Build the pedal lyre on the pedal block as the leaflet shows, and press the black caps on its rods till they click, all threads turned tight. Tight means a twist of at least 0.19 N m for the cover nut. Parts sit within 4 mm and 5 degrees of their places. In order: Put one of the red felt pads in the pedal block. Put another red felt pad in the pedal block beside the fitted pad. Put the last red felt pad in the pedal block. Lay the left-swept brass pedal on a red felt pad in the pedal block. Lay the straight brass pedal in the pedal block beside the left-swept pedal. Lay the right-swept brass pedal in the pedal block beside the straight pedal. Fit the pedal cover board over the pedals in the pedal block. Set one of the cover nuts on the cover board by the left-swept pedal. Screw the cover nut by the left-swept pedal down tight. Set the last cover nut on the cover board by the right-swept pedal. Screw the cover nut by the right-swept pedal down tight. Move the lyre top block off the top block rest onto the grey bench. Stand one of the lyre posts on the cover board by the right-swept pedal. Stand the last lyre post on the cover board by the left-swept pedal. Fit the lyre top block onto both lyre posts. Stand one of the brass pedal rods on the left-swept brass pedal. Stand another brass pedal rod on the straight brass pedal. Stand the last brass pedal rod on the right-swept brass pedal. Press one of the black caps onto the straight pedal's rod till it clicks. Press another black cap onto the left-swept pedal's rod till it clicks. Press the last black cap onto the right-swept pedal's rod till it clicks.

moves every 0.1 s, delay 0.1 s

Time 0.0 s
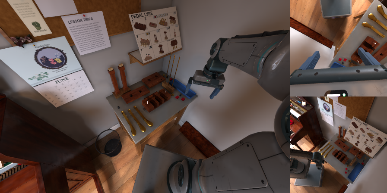C549 R568602337500600500404500528110e547521254

hold
R500498500
R500493500e500493500
R500486500e500485500
R500479500e500479500
R500475500e500478499
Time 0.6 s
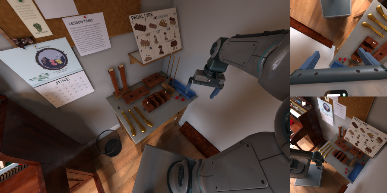C549 R568602337500600501404500528110e547521254

R500473500e500478499
R500475500e500478500
R500478500e500478500
R500479500e500478500
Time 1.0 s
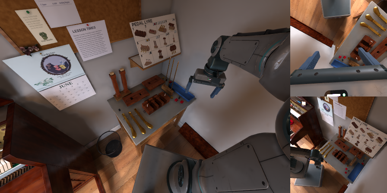C549 R568600337500600501404500528110e547521254

R500479500e500478500
R500478500e500478500
R500479500e500478500
R501479500e500478500
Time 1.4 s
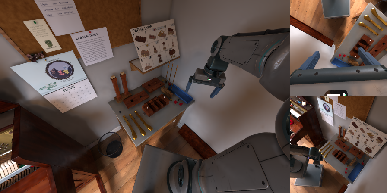C549 R568600337500600501404500528110e547521254

R501479500e500478500
R500478500e500478500
R500481500e500478500
R500486500e500480501
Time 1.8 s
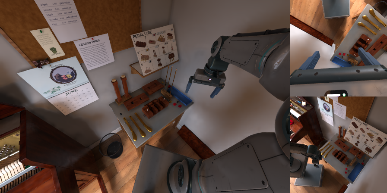C549 R568600337500600501404500528110e547521254

hold
R500498500
hold
hold
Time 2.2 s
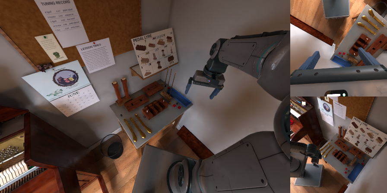C549 R568602337500600500404500528110e547521254

hold
hold
B500500495
B500500484
B500500470
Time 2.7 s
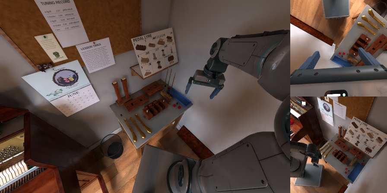C549 R568602337500600501404500528110e547521254

R501500500 B500500456
B500500445
B500500436
R501500500 B500500429
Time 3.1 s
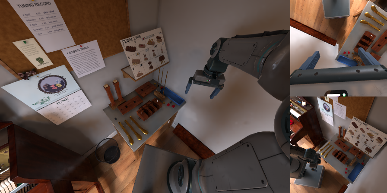C549 R568602337500600501404500528110e547521254

B500500424
B500500420
B500500418
B500500418
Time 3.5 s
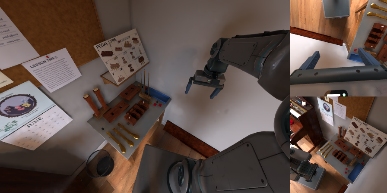C549 R568602337500600500404500528110e547521254

B500500420
B500500425
B500500433
B500500442
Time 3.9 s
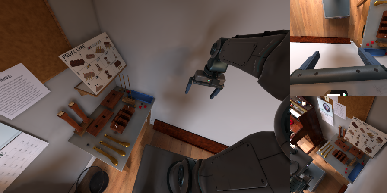C549 R568602337500600500404500528110e547521254

B500500453
B500500464
B500500477
R499500500 B501500489
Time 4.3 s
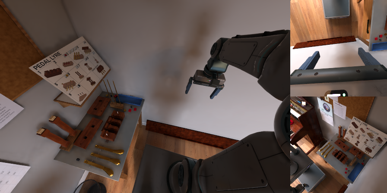C549 R568602337500600501404500528110e547521254

B507500497
R499500500 B521500497
B537500493
B551499489
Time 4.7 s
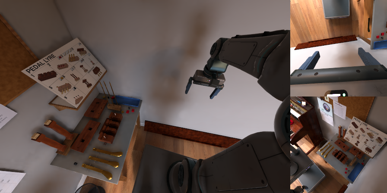C549 R568601337500600501404500528110e548521257

B557499487
B558499487
B552500490
B541500492
